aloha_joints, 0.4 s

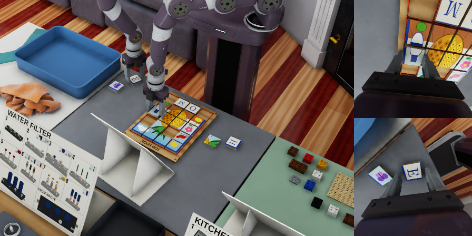R joints 32 70 31 110 0 -31 -98, 223 -291 31, 0 0 -100, -92 40 0, 62. L joints -43 85 -5 91 -2 10 45, 353 -84 42, 0 1 -100, 0 100 1, 50. Torso joints 814. Base. Camera 1512 750 1389, -60 -38 -70, -56 83 3
[-0.753, 1.476, -0.093, 1.592, -0.029, 0.171, 0.782, 0.53, 0.561, 1.226, 0.539, 1.912, -0.004, -0.536, -1.715, 0.66, 0.814, 0.000, 0.000, 0.000]

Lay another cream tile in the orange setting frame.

[-0.751, 1.499, -0.092, 1.569, -0.029, 0.168, 0.780, 0.49, 0.565, 1.266, 0.537, 1.869, -0.003, -0.534, -1.718, 0.66, 0.814, 0.000, 0.000, 0.000]
